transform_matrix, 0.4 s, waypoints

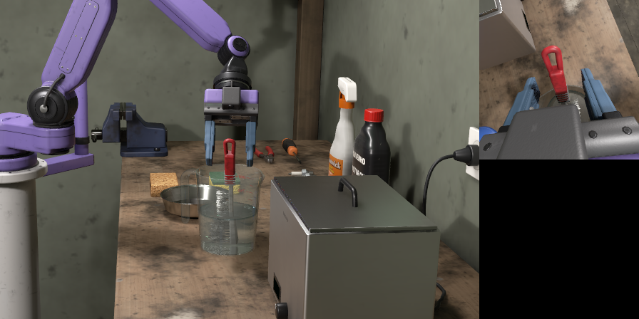R 513 86 1065, 38 -51 -77, -81 -59 0, 59. Camera 1337 -971 1379, -59 77 -23, 79 61 2
matrix: 0.457 -0.806 0.377 0.513 -0.622 -0.592 -0.512 0.086 0.636 0.000 -0.772 1.065; gripper: 0.059

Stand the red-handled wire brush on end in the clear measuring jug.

matrix: 0.458 -0.805 0.378 0.495 -0.624 -0.594 -0.508 0.111 0.633 -0.003 -0.774 1.125; gripper: 0.094
